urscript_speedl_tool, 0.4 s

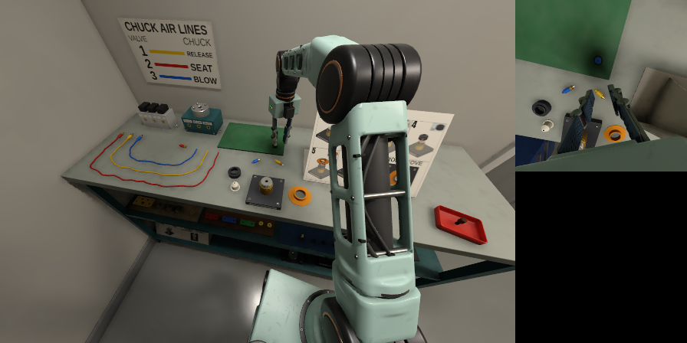R 94 462 571, 1 100 -1, 95 -1 32, 34. Base. Camera 568, 0 76 65, 100 0 0

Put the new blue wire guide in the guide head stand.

speedl(in_tool([0.132, 0.014, 0.051, 0.00, 0.00, 0.00]), a=5)
rq_move(192)
set_base([0.000, 0.000, 0.000])
